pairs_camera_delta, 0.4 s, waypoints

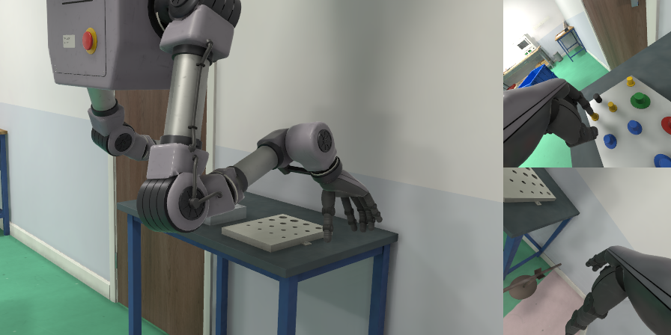R 193 134 1187, 10 99 5, 67 -11 73, 96, tips 15 -12 123, 26 105 124, 5 106 125, -16 106 122, -40 102 103. L -289 69 1945, 2 97 24, 67 17 -72, 12, tips 15 -27 124, 22 -64 125, 5 -43 74, -11 -40 66, -27 -38 59. Base. Camera 500, 3 -98 -18

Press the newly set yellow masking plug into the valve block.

R: position x=+0 y=+0 z=-1 rotation rx=-0.1 ry=+0.0 rz=+0.0 | L: position x=-1 y=+17 z=-3 rotation rx=-0.6 ry=+0.0 rz=-0.2 grip=+2 thumb thumb_x=+0 thumb_y=+0 thumb_z=+0 index index_x=+0 index_y=-4 index_z=+2 middle middle_x=+0 middle_y=+0 middle_z=-1 ring ring_x=+0 ring_y=+0 ring_z=+0 little little_x=+0 little_y=+0 little_z=+0 | base forward=+0 left=+0 turn_left=+0.0
